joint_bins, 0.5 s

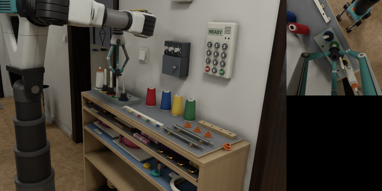R joints 82 11 -84 90 82 -95 -29, 571 79 184, -1 0 -100, -30 95 1, 30, tips 0 -21 199, 21 12 199, -16 10 199. Torso joints 437. Base. Camera -459 -1007 477, 73 63 -28, 66 -75 3

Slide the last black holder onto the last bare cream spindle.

108 125 111 116 108 151 122 22 128 128 128 128 128 128 128 128 128 128 128 128 128
